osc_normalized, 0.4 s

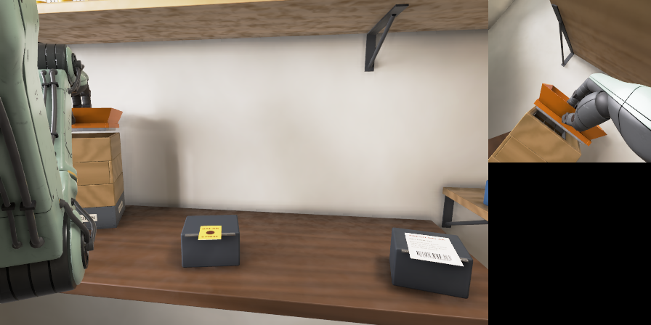R 155 652 307, 14 64 -76, 11 75 65, 0, tips 20 46 149, 27 65 150, 5 64 150, -16 62 145. Base. Camera 144 -263 332, 48 86 -18, 87 -48 0

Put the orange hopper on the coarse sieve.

[0.003, 0.008, -0.087, 0.007, -0.009, -0.003, 1.00, 0.000, 0.000, 0.000, 0.000, 0.000, 0.000, 0.000, 0.000, 0.000, 0.000, 0.000, 0.000, 0.000, 0.000, 0.000]
